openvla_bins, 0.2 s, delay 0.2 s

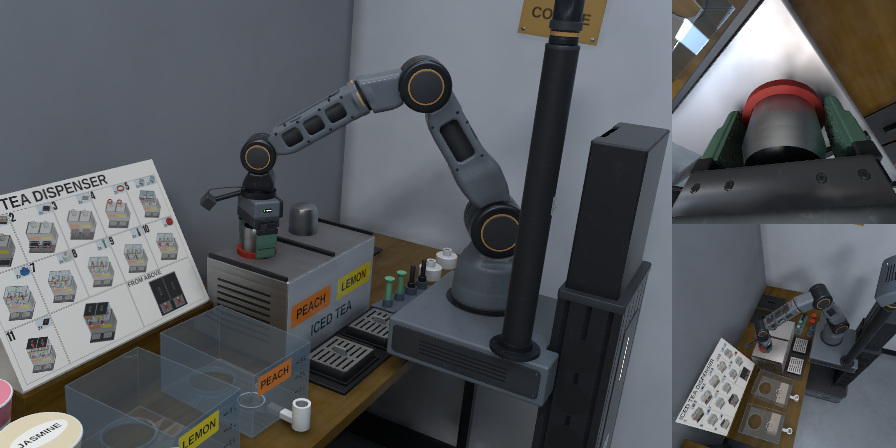R -160 41 1452, -7 94 33, -46 -32 83, 79. Base. Camera 733, 6 -94 -33

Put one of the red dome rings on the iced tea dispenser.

128 128 128 128 128 128 246 128 128 128
